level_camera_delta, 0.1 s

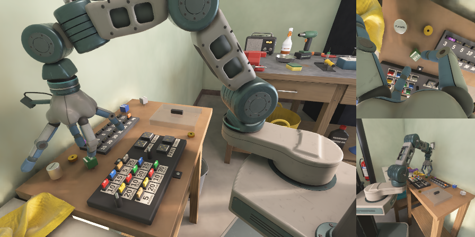R -255 308 393, 0 100 0, 67 0 74, 160, tips 0 -126 136, 31 0 157, 0 110 146, -30 0 157. Base. Camera 387, -1 50 87, 100 2 0

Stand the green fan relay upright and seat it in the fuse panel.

R500514500t500500500i501500500m500506497r500500499 B500500500
